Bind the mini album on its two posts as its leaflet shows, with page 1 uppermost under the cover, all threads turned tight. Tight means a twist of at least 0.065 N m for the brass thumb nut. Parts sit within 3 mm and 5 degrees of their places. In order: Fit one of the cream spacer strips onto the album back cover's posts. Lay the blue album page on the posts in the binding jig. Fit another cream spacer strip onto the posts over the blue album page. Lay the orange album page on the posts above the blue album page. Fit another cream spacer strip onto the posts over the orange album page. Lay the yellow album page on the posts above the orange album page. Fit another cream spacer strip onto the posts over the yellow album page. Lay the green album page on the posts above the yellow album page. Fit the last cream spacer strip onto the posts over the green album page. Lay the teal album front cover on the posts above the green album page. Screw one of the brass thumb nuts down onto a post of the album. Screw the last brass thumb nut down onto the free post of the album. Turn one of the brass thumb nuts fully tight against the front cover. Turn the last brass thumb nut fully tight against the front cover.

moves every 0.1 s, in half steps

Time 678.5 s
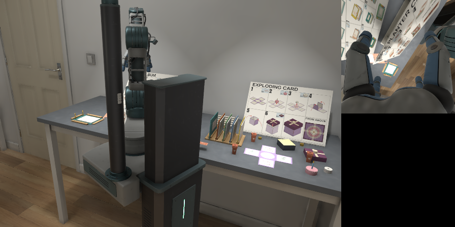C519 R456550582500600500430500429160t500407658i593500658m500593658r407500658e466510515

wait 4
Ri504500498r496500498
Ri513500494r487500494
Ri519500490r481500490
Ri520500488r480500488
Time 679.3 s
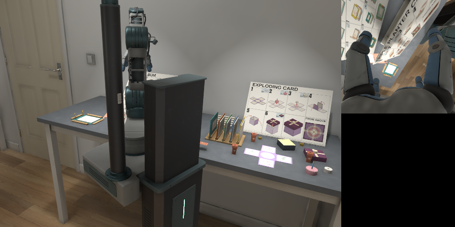C519 R456550582500600500430500429160t500407658i604500653m500593658r396500653e466510515

Ri518500487r482500487
Ri513500490r487500490
Ri508500493r491500493
hold
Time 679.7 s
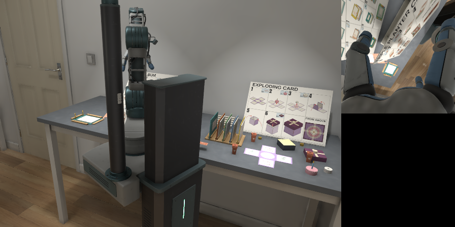C519 R456550582500600500430500429160t500407658i622500640m500593658r378500640e466510515

R502500499t500503500m500497500
R521502503500510500500t500512500m500488500
R548506508500522500500t500512500
R582512509502542499500t500511499m500489499
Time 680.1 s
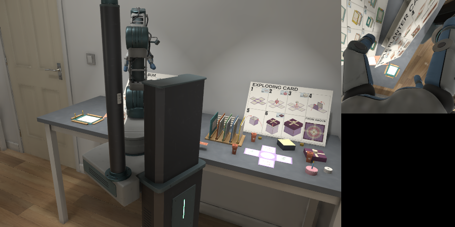C519 R461550582500600500425500434148t500417658i624500638m500584658r376500638e467510515

R606516509504560498500t500510499m500490499
R612516506504570498500t500506501m500491502r501500501
R608516503505574497500t500503500m500498500r500500499
R600518501505576497500t500509501m500488501r501500501
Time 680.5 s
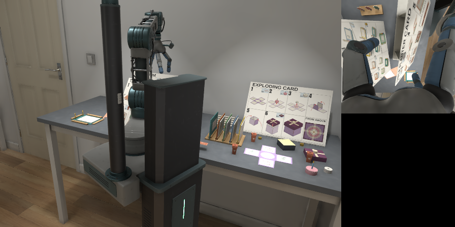C519 R481553583501600502405501470130t500426658i624500638m500574658r376500638e470510514

R594516497505574497500t500521500i497500503m500470499r504500504
R590514492505574497500t500501500i500500499m500499500r499500500
R583512489507574497500t500492499m500509499
R580512486508576498500
